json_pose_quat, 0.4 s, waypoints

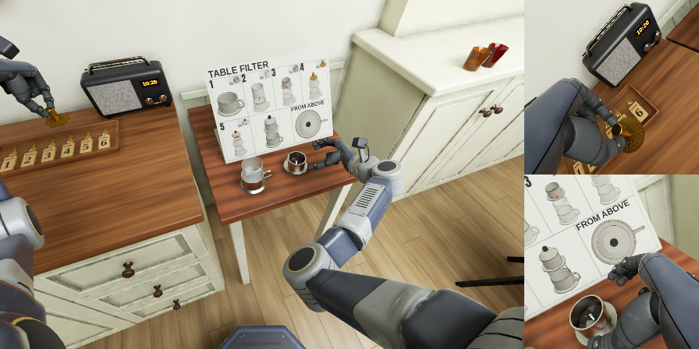R 625 -168 75, 27 79 -55, 95 -32 0, 79, tips 15 -1 124, 24 94 125, 6 94 125, -10 40 66, -21 39 60. L 576 490 293, 0 0 -100, -99 -10 0, 5, tips 15 -33 124, 16 -61 125, 7 -45 65, -10 -43 58, -21 -41 52. Base. Camera 110 1 630, 62 -1 -78, -1 -100 0
{"right": {"position": [0.625, -0.168, 0.075], "rotation": [0.275, -0.715, -0.513, -0.386], "gripper": 0.079, "thumb": [0.015, -0.001, 0.124], "index": [0.024, 0.094, 0.125], "middle": [0.006, 0.094, 0.125], "ring": [-0.010, 0.040, 0.066], "little": [-0.021, 0.039, 0.060]}, "left": {"position": [0.576, 0.490, 0.293], "rotation": [0.000, -0.742, 0.670, 0.000], "gripper": 0.005, "thumb": [0.015, -0.033, 0.124], "index": [0.016, -0.061, 0.125], "middle": [0.007, -0.045, 0.065], "ring": [-0.010, -0.043, 0.058], "little": [-0.021, -0.041, 0.052]}, "base": [0.000, 0.000, 0.000]}

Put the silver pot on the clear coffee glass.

{"right": {"position": [0.642, -0.122, 0.037], "rotation": [0.274, -0.716, -0.513, -0.386], "little": [-0.021, 0.039, 0.059]}, "left": {"gripper": 0.000, "thumb": [0.015, -0.038, 0.123], "index": [0.016, -0.055, 0.124], "little": [-0.022, -0.041, 0.051]}}
